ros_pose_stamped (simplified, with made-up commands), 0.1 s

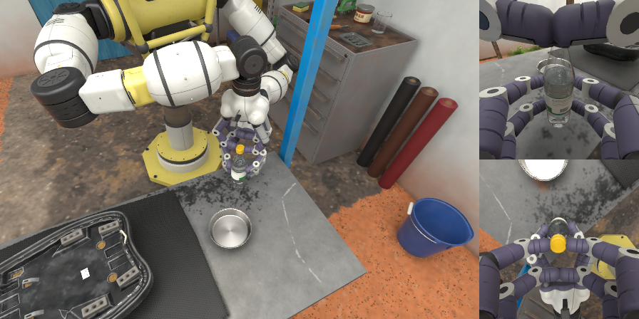R 724 -133 199, 0 0 -100, -87 -49 0, 24, tips 29 -26 210, 29 24 210, -29 10 204, -29 -10 205. L 736 -154 90, 54 -78 -31, -82 -57 0, 49, tips 29 37 234, 29 -38 234, -29 -38 234, -29 38 234. Camera 1187 -604 868, -47 47 -75, 67 74 4
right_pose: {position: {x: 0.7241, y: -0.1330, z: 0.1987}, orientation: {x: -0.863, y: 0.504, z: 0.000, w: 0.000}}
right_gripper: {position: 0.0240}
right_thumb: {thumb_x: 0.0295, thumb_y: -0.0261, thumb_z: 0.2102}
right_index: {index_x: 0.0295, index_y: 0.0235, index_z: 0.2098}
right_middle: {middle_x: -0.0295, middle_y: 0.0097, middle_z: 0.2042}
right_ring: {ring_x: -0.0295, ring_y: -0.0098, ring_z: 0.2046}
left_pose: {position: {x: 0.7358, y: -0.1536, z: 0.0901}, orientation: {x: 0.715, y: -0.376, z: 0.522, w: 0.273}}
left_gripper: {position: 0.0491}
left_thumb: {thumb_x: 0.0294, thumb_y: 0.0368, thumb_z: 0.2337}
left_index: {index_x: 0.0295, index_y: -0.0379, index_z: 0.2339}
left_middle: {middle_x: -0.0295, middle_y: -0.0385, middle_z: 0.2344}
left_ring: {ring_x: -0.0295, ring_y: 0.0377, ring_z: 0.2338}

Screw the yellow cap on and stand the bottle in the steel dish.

right_pose: {position: {x: 0.7354, y: -0.1288, z: 0.1968}, orientation: {x: -0.740, y: 0.673, z: 0.000, w: 0.000}}
right_gripper: {position: 0.0095}
right_thumb: {thumb_x: 0.0295, thumb_y: -0.0071, thumb_z: 0.2006}
right_index: {index_x: 0.0295, index_y: -0.0061, index_z: 0.1942}
right_middle: {middle_x: -0.0295, middle_y: -0.0044, middle_z: 0.1959}
right_ring: {ring_x: -0.0295, ring_y: 0.0047, ring_z: 0.1960}
left_pose: {position: {x: 0.7360, y: -0.1531, z: 0.0904}, orientation: {x: 0.717, y: -0.376, z: 0.521, w: 0.273}}
left_gripper: {position: 0.0339}
left_thumb: {thumb_x: 0.0295, thumb_y: 0.0259, thumb_z: 0.2306}
left_index: {index_x: 0.0295, index_y: -0.0234, index_z: 0.2304}
left_middle: {middle_x: -0.0295, middle_y: -0.0216, middle_z: 0.2295}
left_ring: {ring_x: -0.0295, ring_y: 0.0202, ring_z: 0.2288}
